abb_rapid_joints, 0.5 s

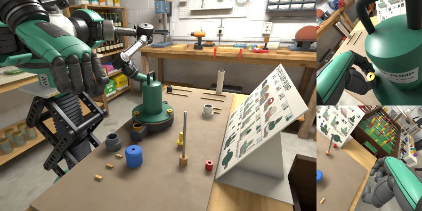R joints 86 73 -63 100 78 -75 22, 535 -360 1125, 0 1 -100, 100 7 0, 14, tips 18 26 107, 17 68 108, 7 43 74, -10 41 66, -22 39 60. L joints 89 38 -107 124 39 -99 135, 436 113 912, 16 -5 -99, -73 -67 -8, 16, tips 14 -30 124, 24 -60 125, 6 -61 125, -10 -40 64, -21 -39 57. Torso joints 291. Base. Camera 793 -583 1254, -38 82 -43, 91 41 -3
T_ROB_R: MoveAbsJ [86.1,73.3,-62.6,99.9,77.8,-75.0,21.7], vmax, fine, tool0;
T_ROB_R: g_MoveTo 14.0;
T_ROB_R: Set_thumb [17.6,26.4,106.6];
T_ROB_R: Set_index [17.5,67.7,107.9];
T_ROB_R: Set_middle [6.5,43.3,74.5];
T_ROB_R: Set_ring [-10.0,40.6,65.9];
T_ROB_R: Set_little [-21.7,38.7,59.7];
T_ROB_L: MoveAbsJ [89.2,38.2,-106.7,123.6,39.0,-98.7,134.8], vmax, fine, tool0;
T_ROB_L: g_MoveTo 15.6;
T_ROB_L: Set_thumb [14.4,-29.7,124.4];
T_ROB_L: Set_index [24.2,-59.8,124.7];
T_ROB_L: Set_middle [6.0,-60.9,124.8];
T_ROB_L: Set_ring [-10.2,-40.1,63.8];
T_ROB_L: Set_little [-21.1,-39.2,57.0];
Set_torso [291.0];
Set_base [0.0,0.0,0.0];

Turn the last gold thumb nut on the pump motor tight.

T_ROB_R: MoveAbsJ [86.1,73.3,-62.5,99.8,77.9,-75.0,21.6], vmax, fine, tool0;
T_ROB_R: g_MoveTo 14.3;
T_ROB_R: Set_thumb [17.6,26.5,106.6];
T_ROB_R: Set_index [17.6,67.5,107.9];
T_ROB_R: Set_middle [6.5,43.3,73.7];
T_ROB_R: Set_ring [-10.0,40.4,65.5];
T_ROB_R: Set_little [-21.5,38.6,59.7];
T_ROB_L: MoveAbsJ [99.9,60.2,-118.5,129.4,32.9,-47.5,85.1], vmax, fine, tool0;
T_ROB_L: g_MoveTo 0.0;
T_ROB_L: Set_thumb [17.4,-58.7,113.4];
T_ROB_L: Set_index [21.4,-47.9,120.7];
T_ROB_L: Set_middle [5.2,-47.6,118.8];
T_ROB_L: Set_ring [-10.1,-40.1,59.3];
T_ROB_L: Set_little [-20.9,-39.4,54.0];
Set_torso [290.2];
Set_base [0.1,-0.1,0.0];
